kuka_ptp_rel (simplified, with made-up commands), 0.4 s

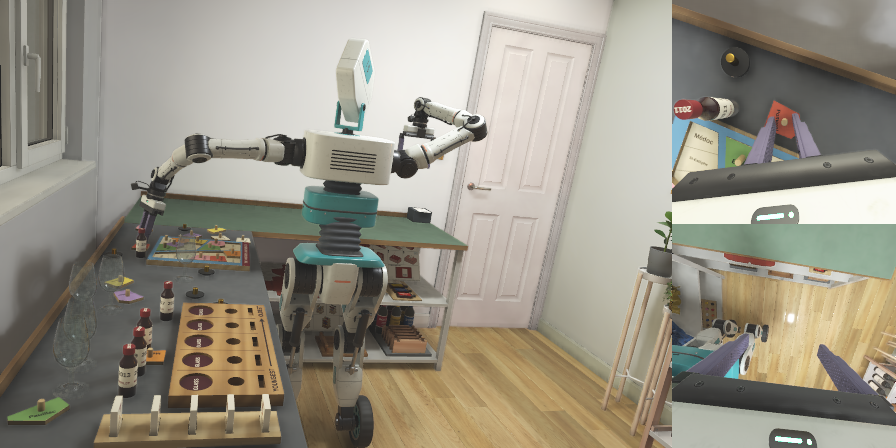R joints 18 124 11 116 -47 100 -152, 282 -373 423, 0 0 -100, 0 -100 0, 128. L joints 93 108 -122 82 -103 62 -81, 166 732 31, -12 22 -97, 89 46 0, 31. Torso joints 377. Base. Camera -1830 495 614, 94 -25 -22, -22 -97 13

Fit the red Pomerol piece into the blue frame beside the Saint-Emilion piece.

L: PTP_REL {A1 -0.11, A2 -0.40, A3 -0.69, A4 -0.43, A5 0.31, A6 -0.75, A7 0.08}
L: GRIP(0.0)
